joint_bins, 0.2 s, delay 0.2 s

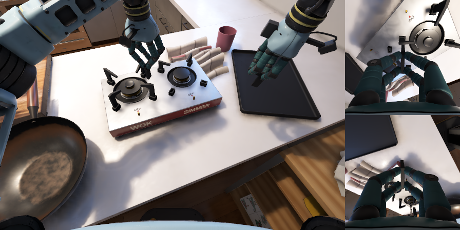R joints 111 60 -92 106 -76 93 69, 473 -238 236, 12 11 -99, -92 38 -7, 1, tips 19 -8 130, 19 9 130, -19 8 130, -19 -9 130. L joints 95 20 -77 72 -90 102 121, 548 74 214, 4 -5 -100, 37 93 -3, 1, tips 19 9 129, 19 -8 130, -19 -9 130, -19 8 130. Torso joints 750. Base. Head 0 55. Camera 127 -1 524, 57 0 -82, 0 -100 0

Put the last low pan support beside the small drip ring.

128 128 128 128 128 128 129 0 128 128 128 128 128 128 128 128 128 128 128 128 121 115 123 110 124 118 121 0 128 128 128 128 128 128 128 128 128 128 128 128 128 128 128 128 128 128
